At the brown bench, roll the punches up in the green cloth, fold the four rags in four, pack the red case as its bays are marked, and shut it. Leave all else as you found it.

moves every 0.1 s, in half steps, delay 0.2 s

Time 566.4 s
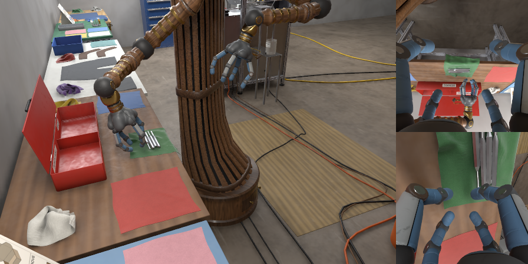C531 R425672523528596506581480445054t500463679i537500679m500537679r463500679e428593620 L531621581459590483586531459139t500580679i579500679m500421679r421500679e649556646

R499522504
R499520504
R499514502
R501510503
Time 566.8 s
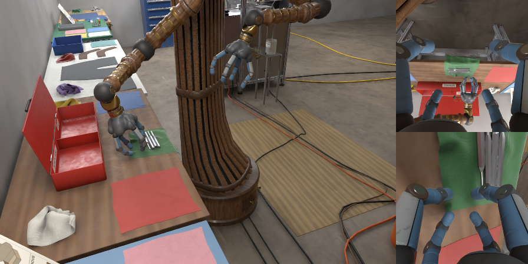C531 R424677522529596507581480445055t500463679i537500679m500537679r463500679e429594618 L531621581459590483586531459139t500580679i579500679m500421679r421500679e649556646

R501510503
R499510502t500502500i499500500m500498500r501500500
Rt500503499i496500498m500495498r504500498
R500506500t500506498i490500496m500490496r510499496
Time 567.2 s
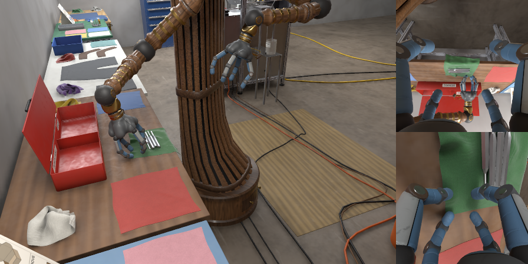C531 R424680522528596507581480445054t500464678i537500679m500537679r463500679e429595618 L531621581459590483586531459139t500580679i579500679m500421679r421500679e649556646

R498506499t500510496i484500493m500484493r516499493
Rt500510496i483500493m500484493r517500493
R499500502t500508497m500488495r512500495
R497498503t500503500i496500500m500496500r504500500
